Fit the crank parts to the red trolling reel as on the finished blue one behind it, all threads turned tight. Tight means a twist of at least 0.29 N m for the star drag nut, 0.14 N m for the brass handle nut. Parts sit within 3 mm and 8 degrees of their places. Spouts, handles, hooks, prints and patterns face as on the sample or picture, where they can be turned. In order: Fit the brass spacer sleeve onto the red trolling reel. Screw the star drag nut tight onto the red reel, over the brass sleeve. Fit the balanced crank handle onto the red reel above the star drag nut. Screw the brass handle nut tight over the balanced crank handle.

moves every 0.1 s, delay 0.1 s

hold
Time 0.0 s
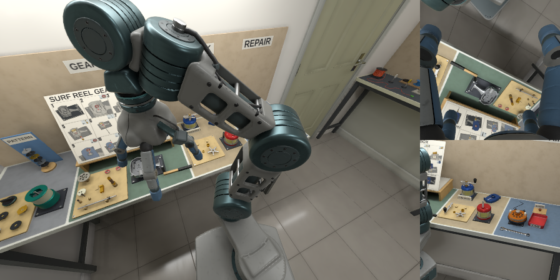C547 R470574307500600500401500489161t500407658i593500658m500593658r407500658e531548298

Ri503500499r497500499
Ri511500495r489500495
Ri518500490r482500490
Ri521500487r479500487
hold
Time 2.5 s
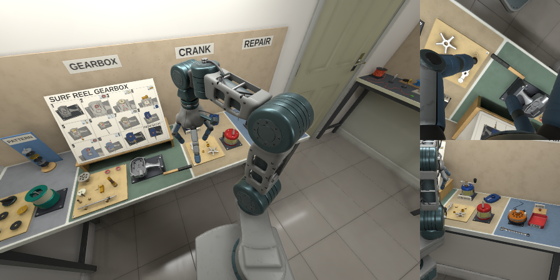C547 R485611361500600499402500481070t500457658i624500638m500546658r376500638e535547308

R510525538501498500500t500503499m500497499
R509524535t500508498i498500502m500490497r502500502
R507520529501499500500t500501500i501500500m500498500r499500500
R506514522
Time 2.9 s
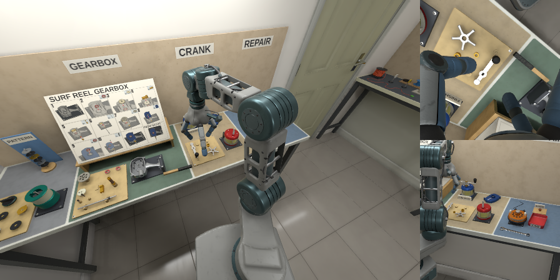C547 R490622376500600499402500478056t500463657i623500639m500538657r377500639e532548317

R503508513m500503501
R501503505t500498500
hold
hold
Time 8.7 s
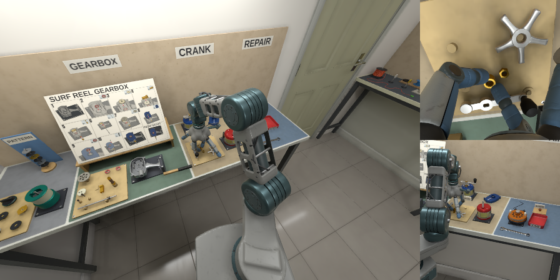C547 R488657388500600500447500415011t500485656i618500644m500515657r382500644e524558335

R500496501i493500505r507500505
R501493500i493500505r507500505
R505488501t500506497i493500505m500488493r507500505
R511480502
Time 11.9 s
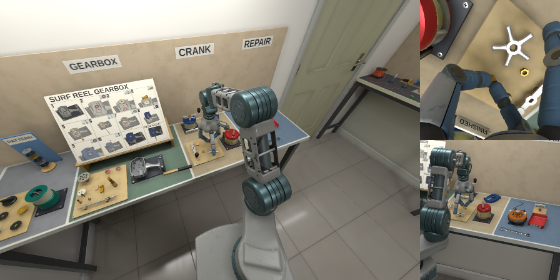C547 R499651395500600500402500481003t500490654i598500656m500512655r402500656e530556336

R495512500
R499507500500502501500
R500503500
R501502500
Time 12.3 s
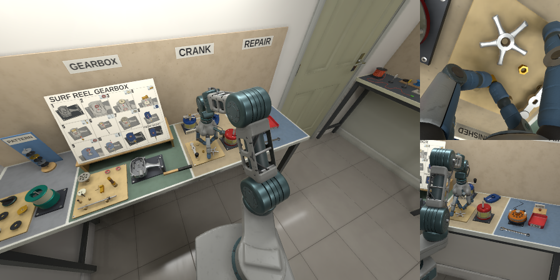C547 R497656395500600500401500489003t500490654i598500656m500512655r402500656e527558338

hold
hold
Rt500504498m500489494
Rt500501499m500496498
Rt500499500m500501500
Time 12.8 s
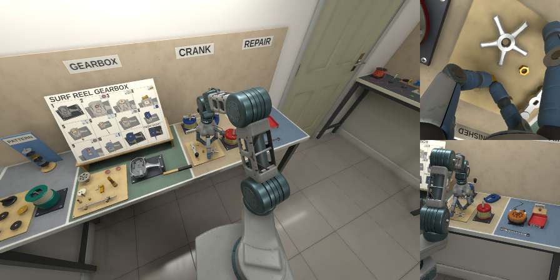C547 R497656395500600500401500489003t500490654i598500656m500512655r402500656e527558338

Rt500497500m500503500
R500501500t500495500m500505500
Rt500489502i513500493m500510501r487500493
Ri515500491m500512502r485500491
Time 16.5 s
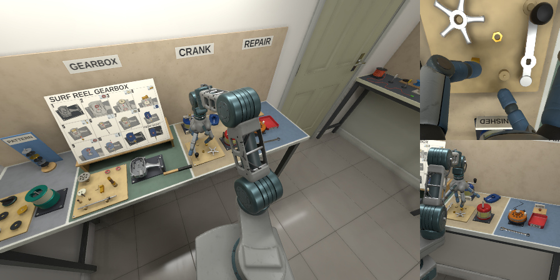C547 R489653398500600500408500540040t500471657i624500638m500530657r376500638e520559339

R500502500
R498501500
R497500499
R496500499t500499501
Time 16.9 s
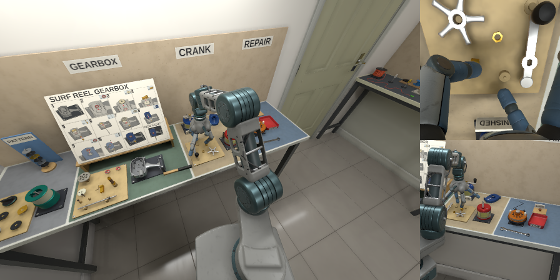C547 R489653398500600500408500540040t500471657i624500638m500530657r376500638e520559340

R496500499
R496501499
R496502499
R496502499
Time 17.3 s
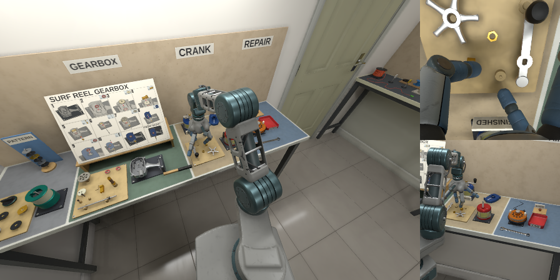C547 R487653398500600500408500540040t500471658i624500638m500530657r376500638e519560340

R496502499
R496502499
R496502499
hold
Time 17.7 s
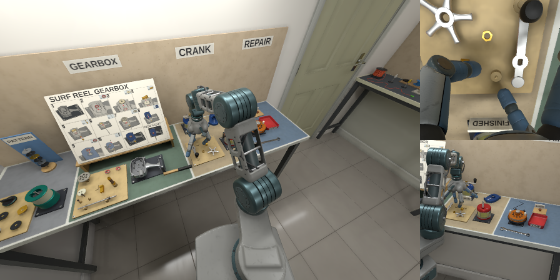C547 R485654397500600500408500540041t500470658i624500638m500530657r376500638e518560340

R499499500
R500498500
hold
hold
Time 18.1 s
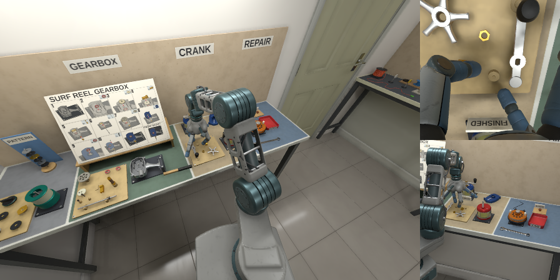C547 R485654397500600500408500540041t500470658i624500638m500530657r376500638e518560340

R505491499500498500500t500506499m500495500
R511484498500496500500
R520486497500494500500m500495500
R527494497500493500500m500497499
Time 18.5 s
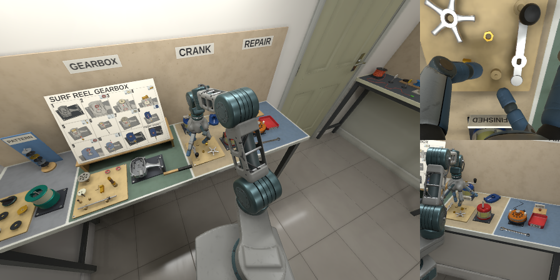C547 R487651397500600500407500538033t500474657i624500638m500527657r376500638e520558338

R531500496500493500500t500505498i497500503m500491496r502500502
R530504495500493500500t500501500i500500501m500496499r500500499
R522506496499494500500t500505498i496500504m500491497r502500502
R513505498499496500500t500508496i495500504m500488494r505500504
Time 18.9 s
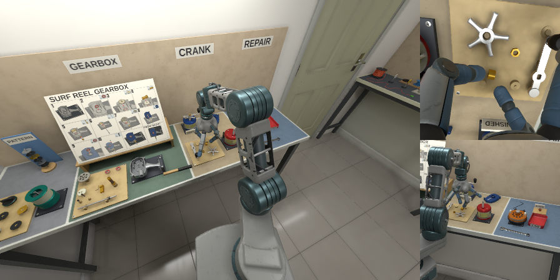C547 R499650395500600501404499528023t500479656i622500640m500520655r377500639e527556335

R506504500500498499500t500498501i502500498m500504502r499500499
R502501500
hold
hold
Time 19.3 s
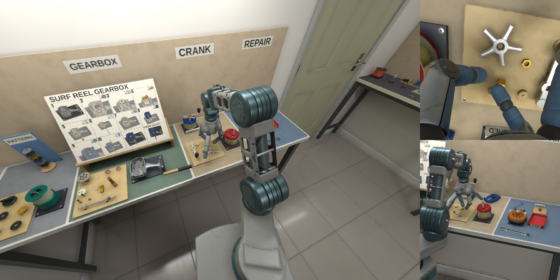C547 R502652395500600500403500524020t500479656i622500640m500518655r378500640e529555335

R500500500
R500502500
R499505501
R498506501
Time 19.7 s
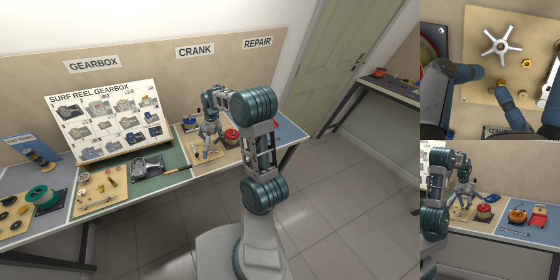C547 R502652395500600500403500524027t500477657i624500638m500523657r376500638e529556335

R499505501
R500503500
hold
R500502500m500501501
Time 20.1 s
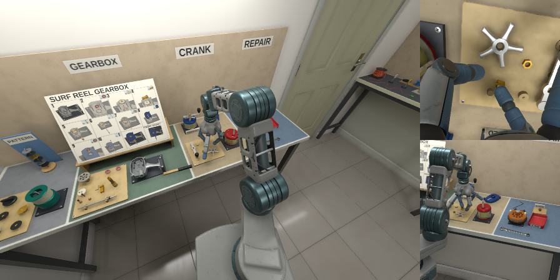C547 R502654395500600500403500524027t500477657i624500638m500522657r376500638e529556336

Rm500502501
hold
R501502500
Rm500503501
hold
R502502500
R503502500m500503502
R504502501m500503502
R505502501m500503502
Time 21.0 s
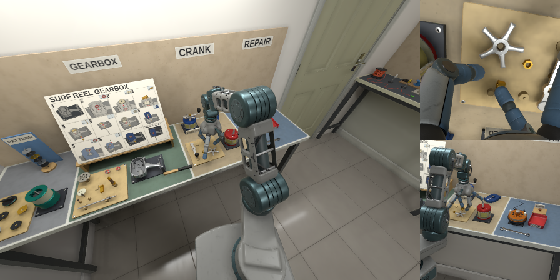C547 R502654395500600500403500524028t500477657i624500638m500524657r376500638e529556336

R506503502
R505503501
R505504501
R505504501
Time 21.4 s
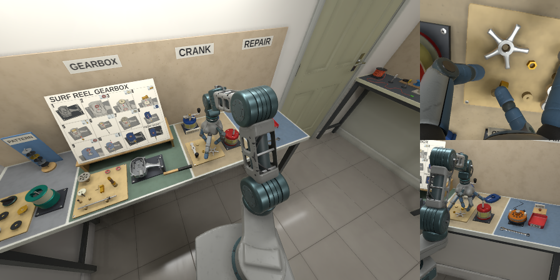C547 R504654395500600500403500524027t500477657i624500638m500523657r376500638e530556336

R505504501
R504503501m500501500
R504501500500500500500
R504500501m500498499
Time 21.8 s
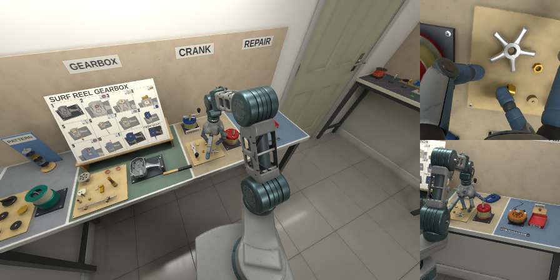C547 R506655396500600500403500524030t500477657i624500638m500525658r376500638e530556337

R503499501
R501498500
hold
hold
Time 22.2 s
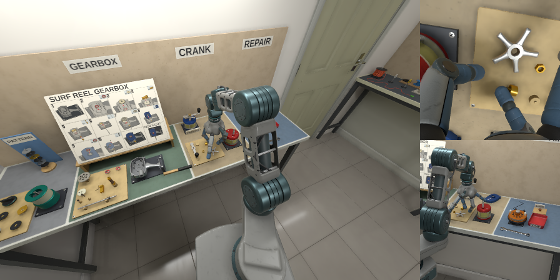C547 R507654396500600500403500524028t500477657i624500638m500524658r376500638e531556337

hold
R498497500
R495495499
R491495498
R489497497
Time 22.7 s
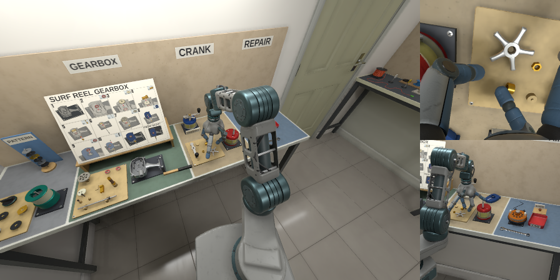C547 R505653396500600500403500524028t500477657i624500638m500524658r376500638e531556336

R491499498
R494501499
R497503500
R499504500
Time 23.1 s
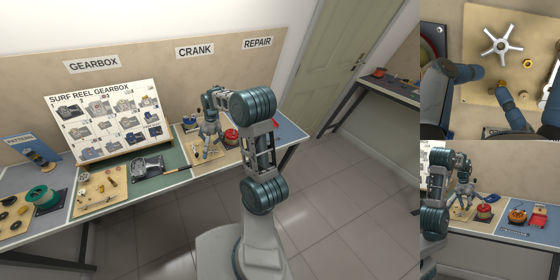C547 R502653395500600500403500524028t500477657i624500638m500524658r376500638e529556336

R501504500
hold
R503503500
R504503500
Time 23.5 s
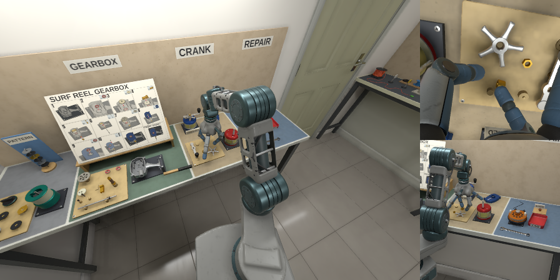C547 R502654395500600501403499524027t500477657i624500638m500523657r376500638e529556336

R506502500m500501501
R506503501m500502501
hold
hold
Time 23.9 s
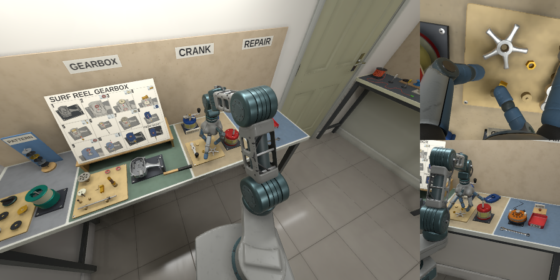C547 R503654395500600500403500524025t500477657i624500638m500521656r376500638e529556336

Rm500505502
hold
Rm500506502
R504501501m500506503
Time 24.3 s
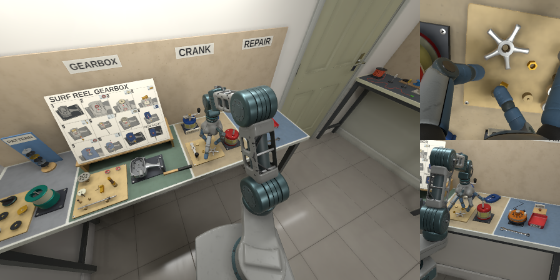C547 R504654395500600500403500524025t500477657i624500638m500521656r376500638e529556336

R511502504m500507503
R514503504
hold
Rm500499499
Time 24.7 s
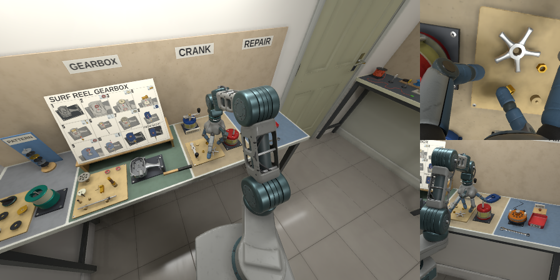C547 R507655396500600500403500524031t500477657i624500638m500527659r376500638e531556337

Rm500497499
R500500501
hold
R500500500
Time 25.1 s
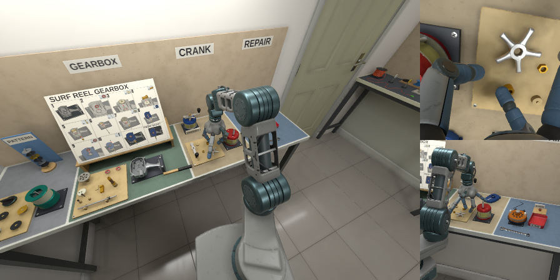C547 R508655397500600500403500524029t500477657i624500638m500525658r376500638e531556337

hold
hold
R500498500
R499495500500498500500
R493494501500493500500
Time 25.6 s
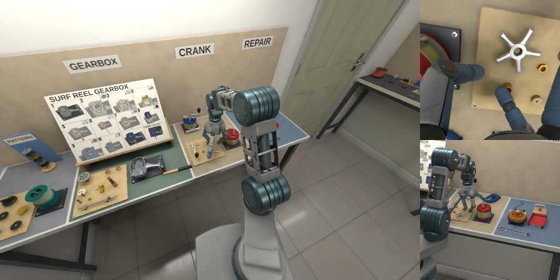C547 R508654396500600500403500524029t500477657i624500638m500524658r376500638e531556337

R486496501500487500500
R481499501500483500500
R481501502500482500500
R486503502500487500500
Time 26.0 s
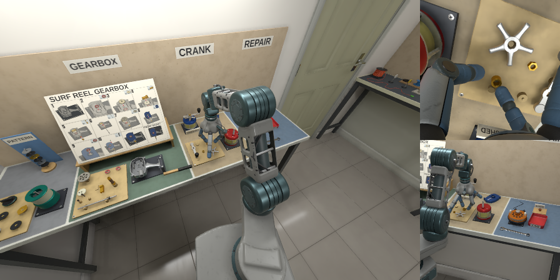C547 R501653397500600500400500504029t500477657i624500638m500524658r376500638e529557337

R492506501500493500500
R497509500
R499510500
R500509500
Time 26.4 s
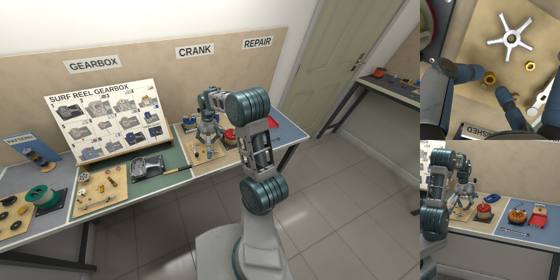C547 R498656397500600500400500494029t500477657i624500638m500524658r376500638e526558339

R500506500
hold
hold
Rt500504501m500494500
hold
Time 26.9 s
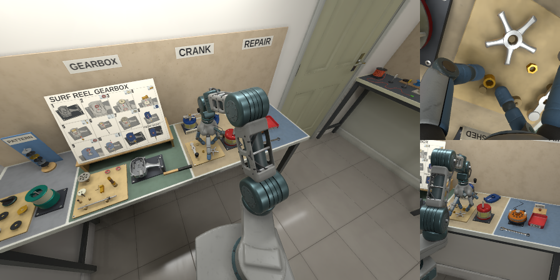C547 R498658398500600500400500495028t500477657i624500638m500524658r376500638e526559340

Rt500505500
Rt500506500m500494500
Rt500506500m500494500
Rt500506500m500494500
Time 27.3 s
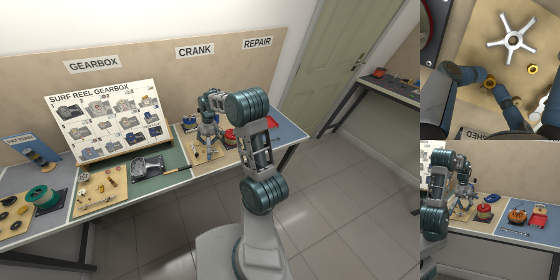C547 R498658398500600500400500495017t500482658i624500638m500518658r376500638e526559340

Rt500503498i499500501m500494497
Rt500507495i495500505m500487493r504500504
Rt500512492i493500506m500481488r507500506
hold
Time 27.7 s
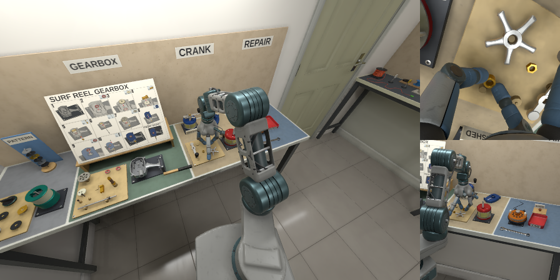C547 R498657397500600500400500495013t500484658i623500639m500516658r377500639e526559340

Rt500512494i493500505m500482490r507500505
Ri493500505r507500505
Ri493500505r507500505
Ri493500505r507500505
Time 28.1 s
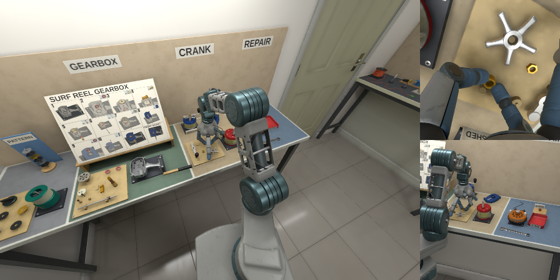C547 R498658397500600500400500495012t500485657i615500646m500515657r385500646e526559340

Ri493500505r507500505
Ri493500504r507500504
R500499500i493500504r507500504
R500496500
